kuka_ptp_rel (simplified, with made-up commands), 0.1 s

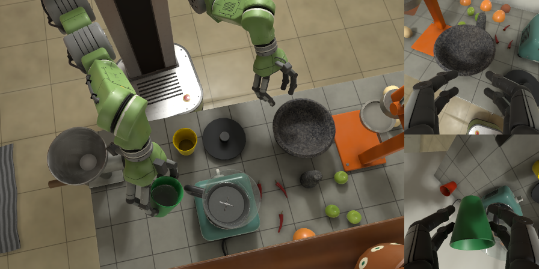R joints -11 46 49 35 129 126 8, 739 -99 1253, 48 -1 -88, -63 70 -35, 59, tips 18 -38 147, 18 38 146, -18 40 147, -18 -39 146. L joints 14 -18 56 95 141 117 -130, 551 311 1090, 60 14 -79, 23 -97 0, 50, tips 18 33 147, 18 -33 147, -18 -33 147, -18 33 146. Torso joints 788. Camera 853 -33 2043, -26 9 -96, 33 94 0

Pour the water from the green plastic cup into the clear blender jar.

R: PTP_REL {A1 -0.57, A2 5.21, A3 -4.90, A4 -2.47, A5 1.14, A6 -3.57, A7 0.58}
R: GRIP(59.4)
L: PTP_REL {A1 0.00, A2 -0.05, A3 0.02, A4 0.05, A5 -0.01, A6 0.02, A7 -0.01}
L: GRIP(50.0)
